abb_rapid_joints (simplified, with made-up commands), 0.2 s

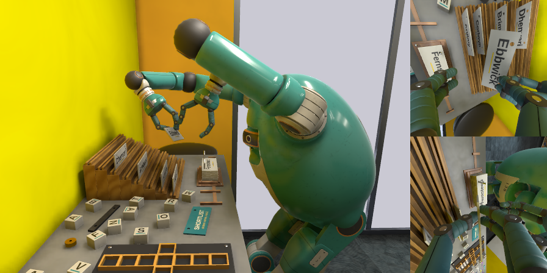R joints 114 60 -73 87 140 -102 -113, 426 -112 183, -61 27 -74, -76 5 65, 0, tips 0 -8 145, 12 8 147, -12 8 146. L joints 148 32 -82 122 -88 86 110, 357 -70 195, 49 -3 -87, 85 -22 48, 76, tips 0 47 145, 12 -46 147, -12 -46 147. Torso joints 385. Base. Camera 367 946 414, -5 -97 -24, -100 6 -1
T_ROB_R: MoveAbsJ [114.1,60.5,-73.5,86.9,139.6,-101.8,-113.1], v10, fine, tool0;
T_ROB_R: g_MoveTo 0.0;
T_ROB_R: Set_thumb [0.0,-7.8,144.8];
T_ROB_R: Set_index [11.5,7.9,146.7];
T_ROB_R: Set_middle [-11.5,8.3,146.2];
T_ROB_L: MoveAbsJ [148.3,32.1,-81.6,122.4,-87.7,86.1,109.7], v10, fine, tool0;
T_ROB_L: g_MoveTo 76.2;
T_ROB_L: Set_thumb [0.0,47.2,145.4];
T_ROB_L: Set_index [11.5,-46.1,146.8];
T_ROB_L: Set_middle [-11.5,-45.9,146.6];
Set_torso [384.8];
Set_base [0.0,0.0,0.0];

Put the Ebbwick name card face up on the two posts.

T_ROB_R: MoveAbsJ [111.9,61.3,-73.0,87.0,142.9,-103.2,-113.2], v80, fine, tool0;
T_ROB_R: Set_thumb [0.0,3.5,139.6];
T_ROB_R: Set_index [11.5,-2.2,142.5];
T_ROB_R: Set_middle [-11.5,-0.8,142.1];
T_ROB_L: MoveAbsJ [149.7,31.4,-84.0,123.7,-93.8,87.3,109.8], v100, fine, tool0;
T_ROB_L: g_MoveTo 76.5;
T_ROB_L: Set_thumb [0.0,46.9,145.4];
T_ROB_L: Set_index [11.5,-45.9,146.9];
T_ROB_L: Set_middle [-11.5,-46.3,146.7];
Set_base [-0.2,-0.2,0.0];
